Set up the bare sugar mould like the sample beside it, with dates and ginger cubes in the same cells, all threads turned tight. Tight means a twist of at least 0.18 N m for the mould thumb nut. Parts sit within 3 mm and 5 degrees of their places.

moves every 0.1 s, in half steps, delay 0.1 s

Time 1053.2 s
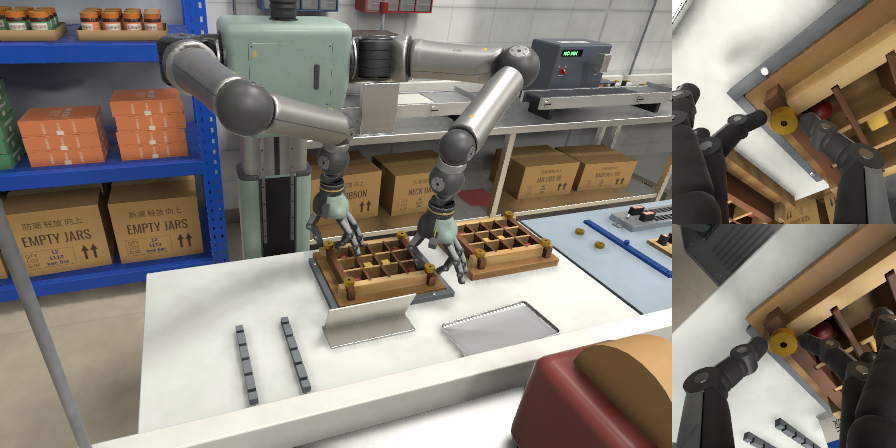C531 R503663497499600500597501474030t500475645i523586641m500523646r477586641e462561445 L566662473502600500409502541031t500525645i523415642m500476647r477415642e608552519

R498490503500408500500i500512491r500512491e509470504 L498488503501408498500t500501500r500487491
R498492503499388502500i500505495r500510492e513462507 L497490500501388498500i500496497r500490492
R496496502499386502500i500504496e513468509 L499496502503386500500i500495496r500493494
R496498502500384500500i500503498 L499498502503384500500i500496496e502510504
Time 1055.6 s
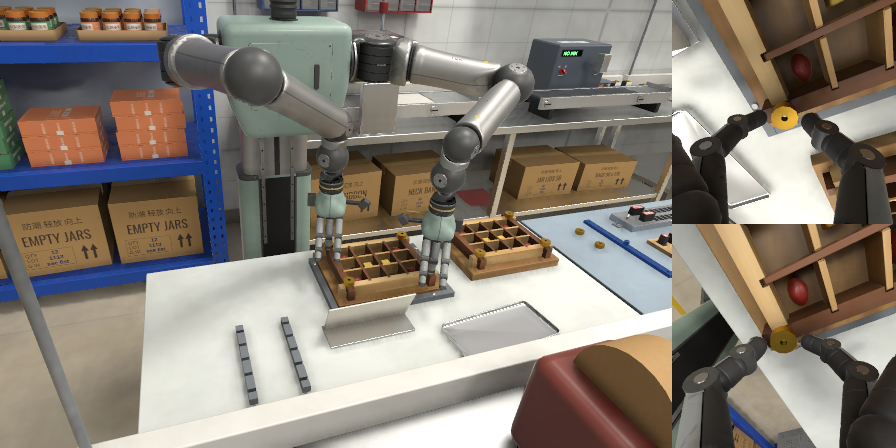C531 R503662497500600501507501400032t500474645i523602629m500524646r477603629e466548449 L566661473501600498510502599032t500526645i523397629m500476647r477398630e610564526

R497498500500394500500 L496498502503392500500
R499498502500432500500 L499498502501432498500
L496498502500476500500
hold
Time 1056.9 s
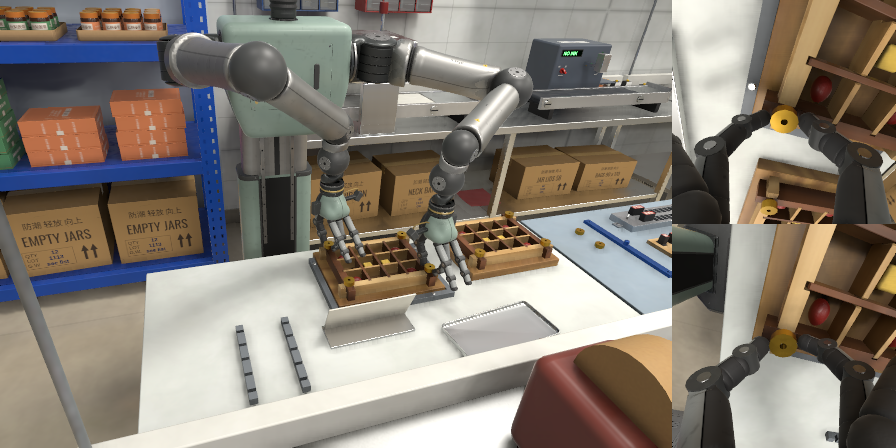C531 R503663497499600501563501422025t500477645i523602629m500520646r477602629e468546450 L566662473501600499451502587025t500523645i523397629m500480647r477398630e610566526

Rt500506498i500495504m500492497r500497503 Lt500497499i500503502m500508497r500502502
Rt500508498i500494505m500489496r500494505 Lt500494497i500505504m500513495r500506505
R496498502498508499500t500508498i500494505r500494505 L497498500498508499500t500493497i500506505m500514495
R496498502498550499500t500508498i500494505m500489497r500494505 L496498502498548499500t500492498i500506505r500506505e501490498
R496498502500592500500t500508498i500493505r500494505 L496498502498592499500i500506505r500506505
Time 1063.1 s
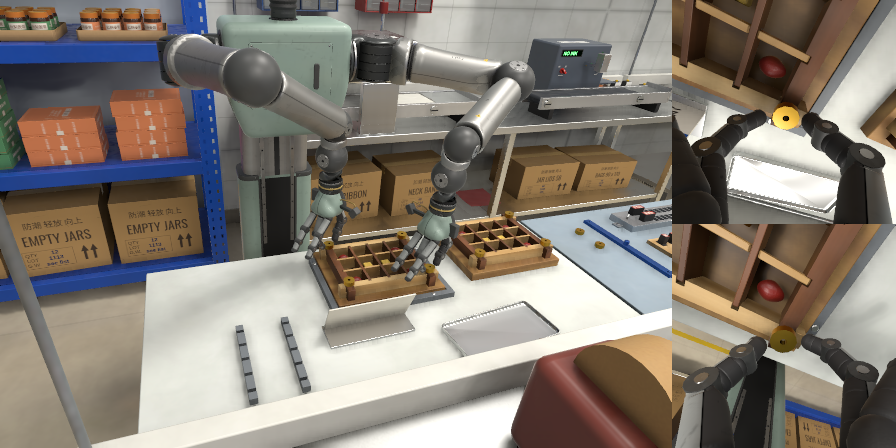C531 R503662497500600501443501418033t500474645i523602629m500524647r477602629e466549448 L566661473499600498574502567033t500526645i523398629m500476647r477397629e610562526

R498498499499390502500 L497498500501392498500
R499500502500390500500 L497498500503392500500
R498498503500398500500 L499498502503400500500e496506492
R498498503500436500500 L498500503501436498500
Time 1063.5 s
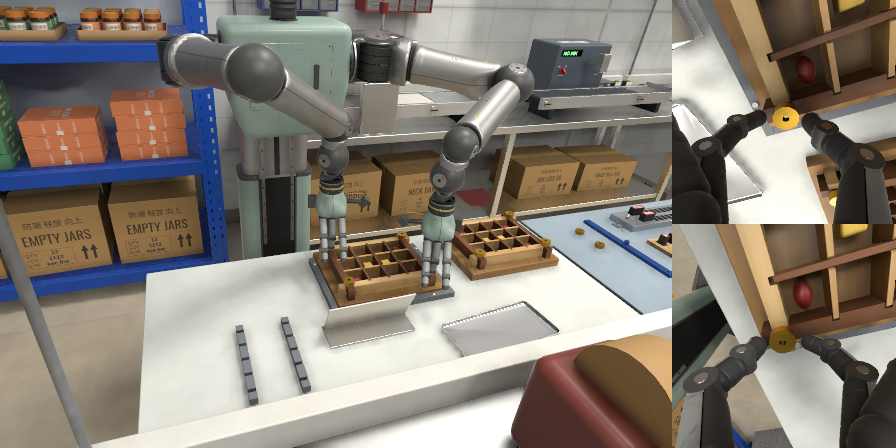C531 R503662497500600500521500402033t500474645i523602629m500524647r477602629e467547449 L566660473501600498503502600033t500526645i523398629m500476647r477397629e610564526

R497498500500478500500
R497500500
L497496500500500500500
hold
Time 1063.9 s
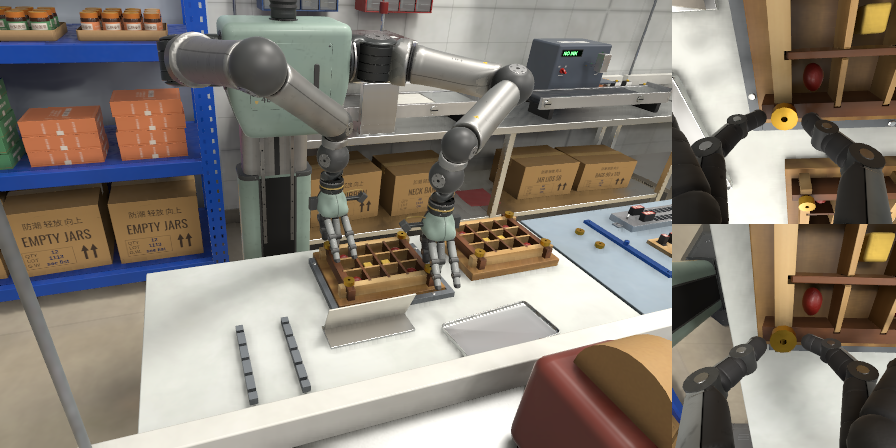C531 R503662497499600500539500408033t500474645i523602629m500524647r477602629e468545450 L566661473502600498485502599033t500526645i523398629m500476647r477397629e610564526

R497500500500508500500 L499500502500502500500
R499504502501546498500e486536485 L499504502500514500500
R499508502501580498500e476560475 L499508502500524500500
R497506500500566500500e485544484 L498506499500518500500
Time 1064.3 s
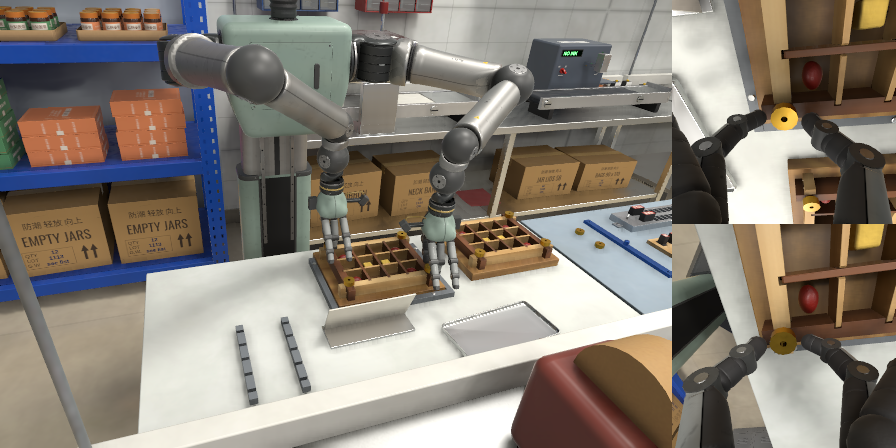C531 R503663497500600501517501401033t500474645i523602629m500524647r477602629e467548449 L566661473501600498491502600033t500526645i523398629m500476647r477397629e610564526

R497502500500532500500t500502500m500498500 L497502500501504498500t500498500m500502500
Rt500505500m500495500 Lt500494500m500506500
Rt500505500m500492500
Rt500505500m500495500 Lt500495500m500506500
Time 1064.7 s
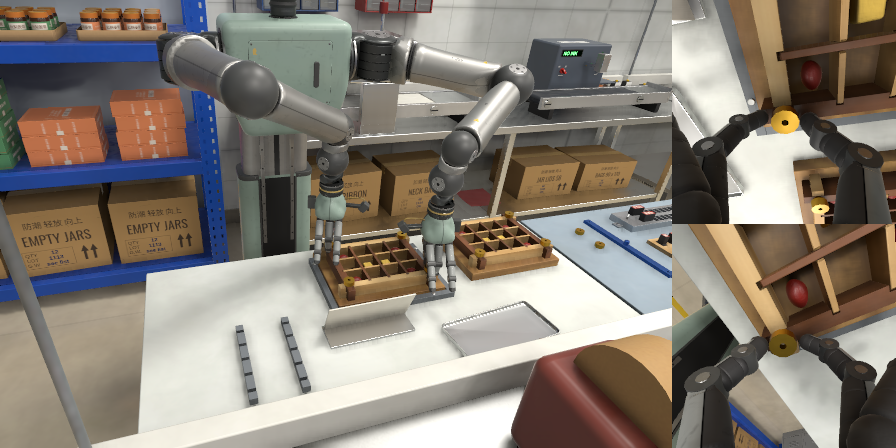C531 R503663497500600501494501400027t500477645i523602629m500522647r477602629e464554447 L566662473502600499496501600027t500523645i523398629m500479647r477397629e610564525

Rt500505500m500495500 Lm500506500
Rt500506498i500499501m500491497r500499501 Lt500494498m500509497r500501501
Rt500516493i500497503m500475488r500496503 Lt500483493i500503502m500525488r500505504
Rt500526487i500494505m500462477r500494505 Lt500473487i500506505m500538478r500506505
R497498500500506500500t500528486i500494505m500460476r500494505 L497496500500506500500t500471485i500506505m500540475r500506505
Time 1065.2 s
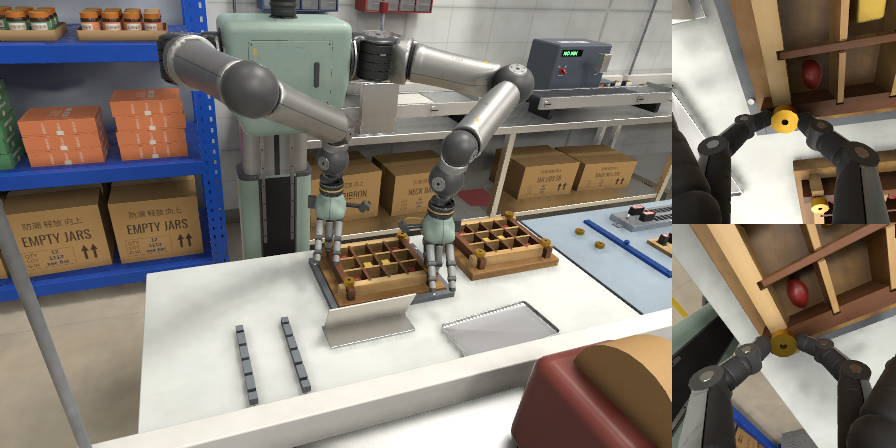C531 R503663497500600501494501400020t500480645i523601630m500518646r477600631e464553447 L566662473502600499496501600020t500521645i523400631m500483646r477400631e610564525

R497498500498536499500t500528486i500494505m500460476r500494505 L497496500498534499500t500471485i500506505r500506505
R497498500498568499500i500494505r500493505 L497496500497564500500t500471486i500506505r500506505
R496496502500580500500i500493505r500493504 L497496500497578500500t500472486i500507505r500507505
R496496502500584500500i500493504r500493504 L497496500499580502500i500506504r500507504
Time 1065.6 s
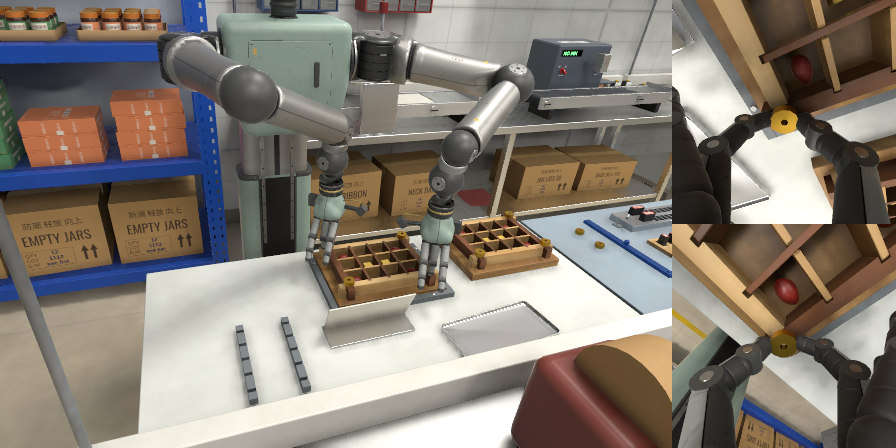C531 R503664497500600500461501408019t500480644i523594636m500517646r477592637e464556447 L566662473501600498528502596019t500520644i523406637m500483646r477406637e610564525

R497498500500584500500i500493504r500493504 L497496500500580500500
R496498502500584500500i500493504r500494504 L497496500497582500500i500504502r500505503
R496496502501582498500i500493504r500494503 L497496500497580500500i500504502r500507504e501488498
R496496502501582498500i500493504r500494503e496510499 L497496500497580500500i500504502r500507504
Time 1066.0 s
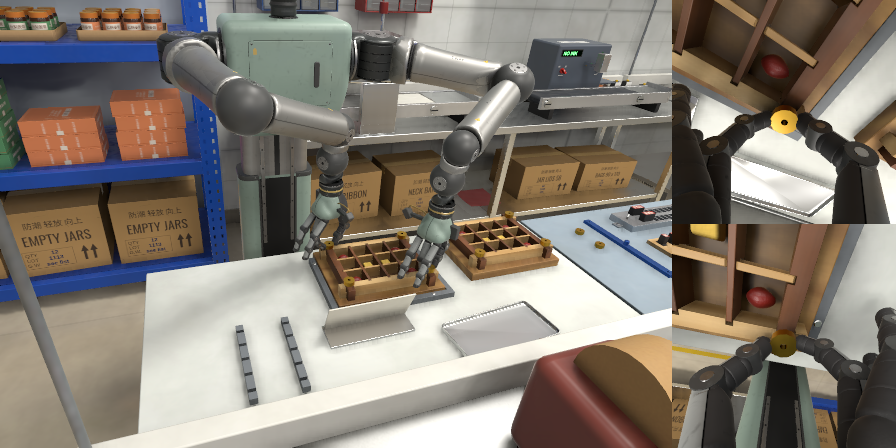C531 R503664497500600500414500449019t500480644i523585642m500517646r477584642e462561445 L566662473500600498578502563019t500520644i523413641m500483646r477414641e610563526

R496496502500584500500r500494503e504484501 L497496500497580500500i500505503m500540475
R498498503500582500500 L497496500499578502500
R498496503500584500500 L497496500499582502500
R498496503501584498500e498498499 L496496499497580500500
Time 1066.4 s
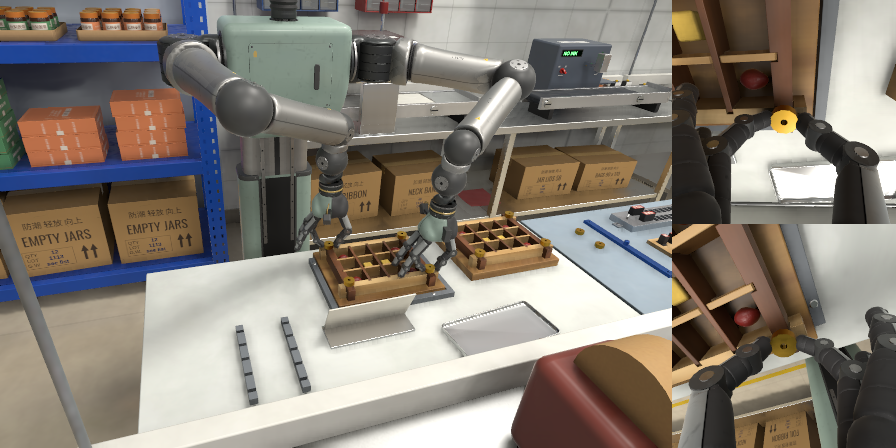C531 R503664497500600500400500510019t500480644i523580645m500517646r477578645e462561445 L566662473499600498600502507019t500519644i523418644m500483646r477420644e610561526

R497496500498584499500e506482502 L496496499497580500500
R497496500498582499500 L497496500497580500500
R499496502500582500500 L497496500497580500500
R499496502501580498500e498500499 L496496499499578502500
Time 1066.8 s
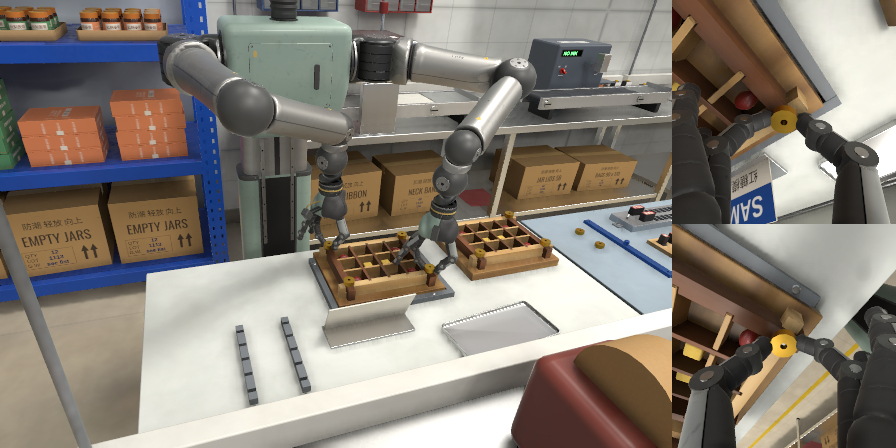C531 R503664497501600500426501567019t500480644i523579645m500517646r477578645e462561445 L566663473498600499586501448019t500519644i523419644m500483646r477420644e610560526

R499496502500568497500e504480501 L496494499499566502500
R499496502498556499500 L497494500497556500500e497490490
R499496502500552500500 L497496500497550500500
R499496502500550500500 L496496499500550500500
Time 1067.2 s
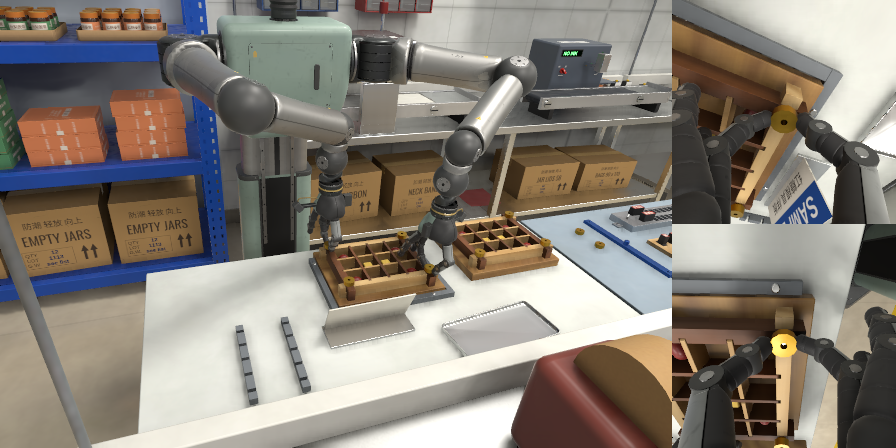C531 R503664498500600499466501594019t500480644i523579645m500517646r477578645e462561446 L566662473498600500552501414019t500519644i523419644m500483646r477420644e610559525

R497496500500548500500 L496494499500550500500
R497496500500548500500e503494502 L497494500499548502500
R497496500498536499500e504482501 L497496500497534500500
R496498502500486500500e495506496 L496498502501486498500
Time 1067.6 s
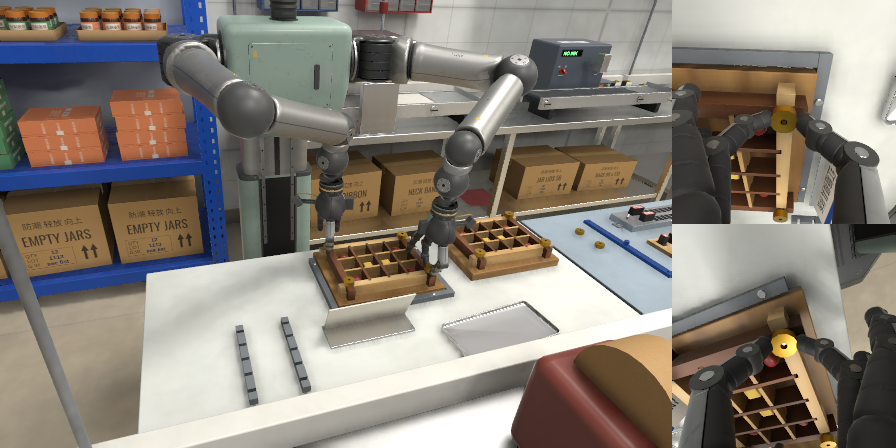C531 R503664498500600500501500600019t500481644i523579645m500517646r477578645e462562446 L566662473498600501519502402019t500519644i523419644m500482646r477420644e610558524

hold
R497498500 L497498500500492500500
hold
hold
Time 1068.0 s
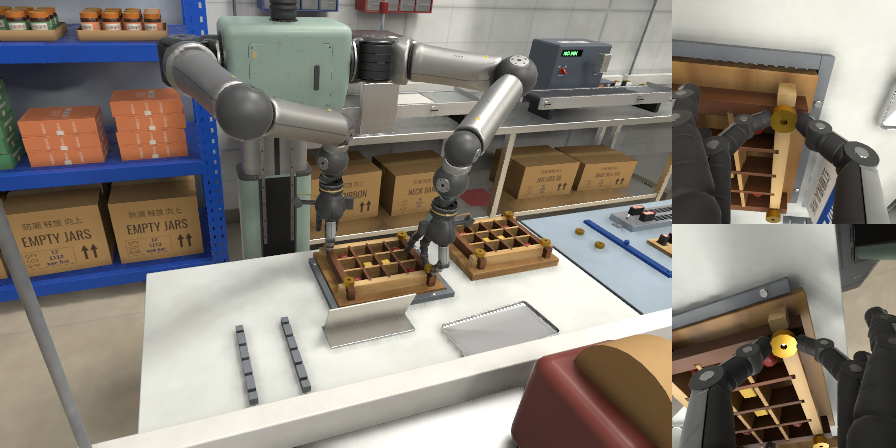C531 R503664498500600500492500600019t500480644i523579645m500517646r477578645e462563445 L566663473498600501528501404019t500519644i523419644m500482646r477420644e610558524

R498498503500520500500e504480501
R498498503500540500500e506480502
R499498502498548499500
R497498500498548499500
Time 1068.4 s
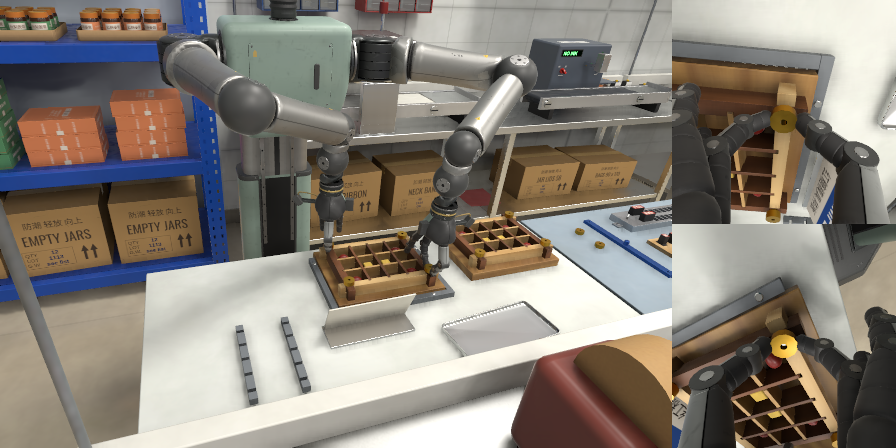C531 R503664498500600500512500599019t500480644i523579645m500517646r477578645e463561446 L566663473498600501528501404019t500519644i523419644m500482646r477420644e610558524

R497498500501548498500
R497498500500498500500
hold
hold
